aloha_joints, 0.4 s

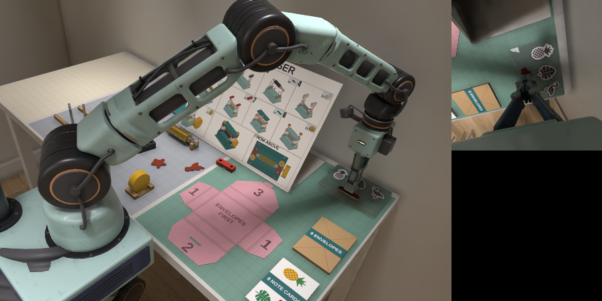R joints 30 49 6 67 -5 64 -113, 583 -283 46, -1 0 -100, 100 -2 -1, 0. Torso joints 267. Base. Camera -168 -470 641, 62 50 -60, 67 -74 8
[0.525, 0.859, 0.098, 1.176, -0.087, 1.119, -1.973, 0.00, 0.267, 0.000, 0.000, 0.000]

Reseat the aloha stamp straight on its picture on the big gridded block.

[0.527, 0.883, 0.097, 1.178, -0.089, 1.095, -1.974, 0.00, 0.266, 0.000, 0.000, 0.000]
